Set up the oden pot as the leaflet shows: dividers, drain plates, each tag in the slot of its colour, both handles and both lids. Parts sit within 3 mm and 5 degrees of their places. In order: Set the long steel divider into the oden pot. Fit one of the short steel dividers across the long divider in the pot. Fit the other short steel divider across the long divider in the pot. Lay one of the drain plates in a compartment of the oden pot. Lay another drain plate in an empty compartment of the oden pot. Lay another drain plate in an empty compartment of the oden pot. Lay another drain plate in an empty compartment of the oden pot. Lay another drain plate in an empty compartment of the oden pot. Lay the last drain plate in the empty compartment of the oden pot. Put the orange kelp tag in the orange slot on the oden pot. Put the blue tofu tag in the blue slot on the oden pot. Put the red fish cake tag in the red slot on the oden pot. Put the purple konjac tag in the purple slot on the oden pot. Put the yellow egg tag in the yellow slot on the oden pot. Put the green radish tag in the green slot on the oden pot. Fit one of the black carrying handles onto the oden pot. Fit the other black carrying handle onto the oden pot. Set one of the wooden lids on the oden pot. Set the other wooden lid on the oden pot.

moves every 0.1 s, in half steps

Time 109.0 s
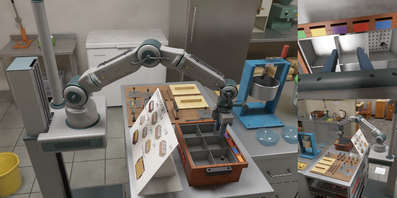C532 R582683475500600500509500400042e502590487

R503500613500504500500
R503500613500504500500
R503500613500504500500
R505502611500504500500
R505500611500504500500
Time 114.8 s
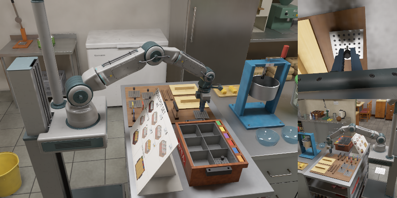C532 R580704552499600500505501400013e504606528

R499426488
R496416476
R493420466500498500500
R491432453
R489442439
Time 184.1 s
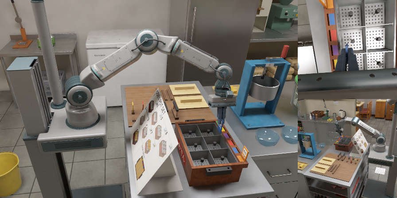C532 R584670471503596471401499488003e501591514

R566508412
R560514421
R550520436
R534522454
R517520476
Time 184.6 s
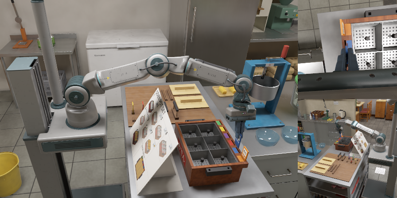C532 R597674453503596471401499488003e512610495

R507516493
R503510500
R502504499
hold
R500500500
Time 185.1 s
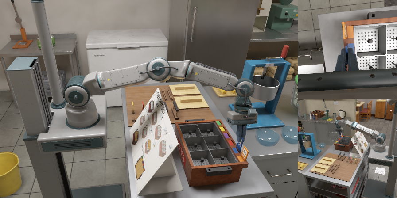C532 R599677451503596471401500488003e512613494

hold
hold
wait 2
R500504500
R500508500
R500510500
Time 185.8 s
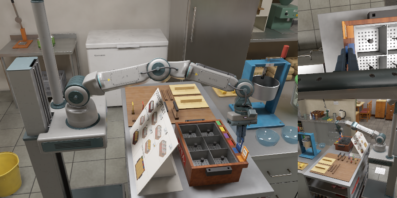C532 R599678451503596471401500488003e512613494

R500510500
R500512500
R500512500
R500512500
R500512500
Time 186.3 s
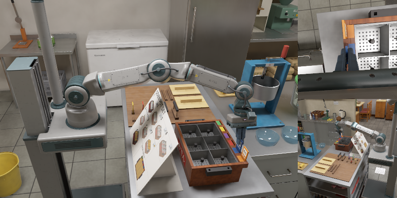C532 R599681451503596471401500488003e513614494

R500512500
R500512500
R500510500
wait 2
R500500500
hold
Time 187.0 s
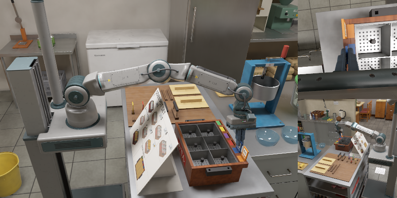C532 R599682451504596471401500488003e513615494

hold
hold
R500500500500500500531
hold
hold
hold
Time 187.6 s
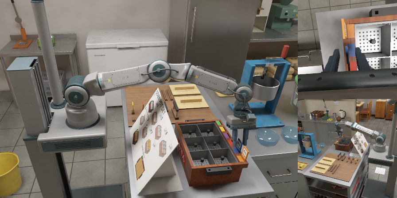C532 R599683451503596471401500488034e513615494

R500492500
R500476500
R497462502
R490456510501500502500
R480458527
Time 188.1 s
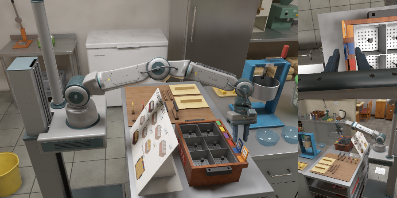C532 R598676452503596471401499488034e512611494

R465466554
R449476577503500500500
R440486589506500501500
R437492588506502501500
R437496591506502501500
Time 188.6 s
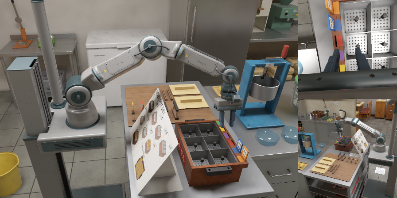C532 R586670471503596474401500488034e502592511

R436498594506500501500
R438500593507500503500
R437500591507500503500
R437500591508500501500
R436500594507500500500
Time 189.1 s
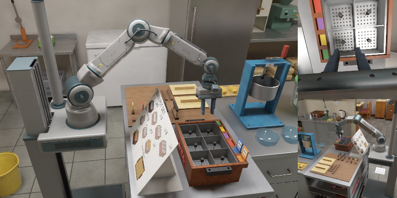C532 R570670495502598479401500488034e488578524

R438500593507500503500
R437500591507500503500
R437500591507500503500
R434500590506500501500
R430500588506500501500
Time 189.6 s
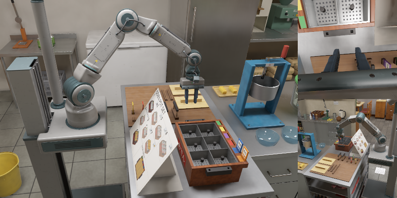C532 R553670519502599485401500488034e474570533

R427500583508500501500e443474523
R423500578508500501500e442474519
R419500576507500503500
R417500573506500501500
R411500565506500501500
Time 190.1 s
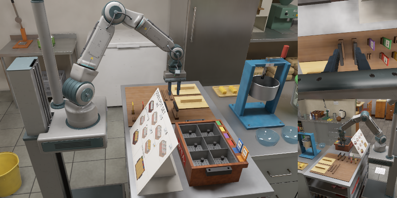C532 R533670540501600491401500488034e459563537

R407500558508500501500
R402500552508500501500
R400504546507500503500
R403512539506500501500
R412524535506500501500
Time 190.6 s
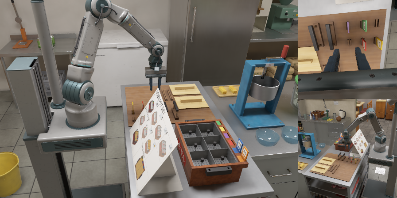C532 R511671553501600496401500488034e444555533

R425538528506500501500
R440554525504500502500
R455564519
R472566512503500500500
R486558505
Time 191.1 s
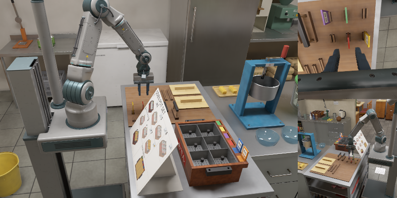C532 R494685560500600499401500488034e443557538

R496542501
R498526501
R500512500
hold
hold
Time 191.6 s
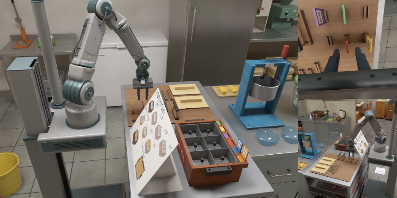C532 R493691560500600500401500488034e446560541

hold
R500516500
R500532500
R500546500
R500546500
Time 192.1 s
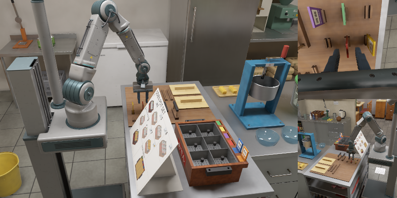C532 R493697560500600500401500488034e450563544

R500536500
R502524499
R500512500
R500504500
hold
hold
